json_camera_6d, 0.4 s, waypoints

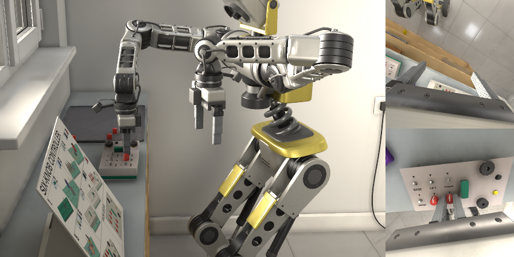R -203 65 1782, -2 95 33, -18 -32 93, 16. L 37 8 1458, -1 94 33, 34 31 -89, 110. Base. Camera 710, 1 -94 -33
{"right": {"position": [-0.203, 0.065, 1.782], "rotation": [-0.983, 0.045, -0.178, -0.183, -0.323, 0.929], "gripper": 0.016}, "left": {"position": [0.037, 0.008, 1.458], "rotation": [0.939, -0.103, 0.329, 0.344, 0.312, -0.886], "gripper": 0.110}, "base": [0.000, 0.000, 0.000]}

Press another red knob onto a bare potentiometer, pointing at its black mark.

{"right": {"position": [-0.202, 0.065, 1.783], "rotation": [-0.983, 0.057, -0.174, -0.183, -0.319, 0.930], "gripper": 0.031}, "left": {"position": [0.036, 0.008, 1.458], "rotation": [0.939, -0.104, 0.328, 0.344, 0.312, -0.885], "gripper": 0.110}, "base": [0.000, 0.000, 0.000]}
